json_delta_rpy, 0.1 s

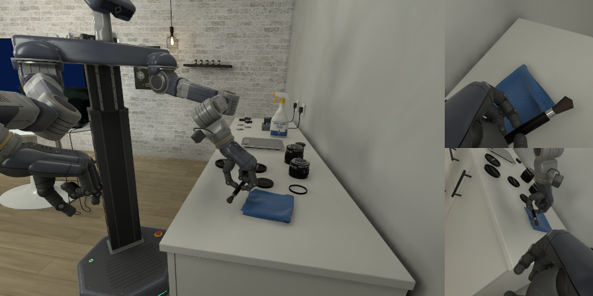R 618 -166 119, -1 18 -98, -7 98 18, 13, tips 15 27 124, 15 67 126, 7 44 74, -10 40 66, -22 39 60. L 633 204 41, 1 1 -100, -86 -51 -1, 1, tips 18 -34 106, 19 -57 108, 6 -44 65, -10 -42 57, -22 -42 52. Camera 1041 -164 346, -77 56 -31, 58 81 3

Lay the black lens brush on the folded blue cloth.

{"right": {"grip": 0.13}, "left": {"position": {"x": 4.3, "y": 5.1, "z": -0.7}, "rotation": {"roll": -0.2, "pitch": -0.3, "yaw": -4.0}, "grip": 0.00}}
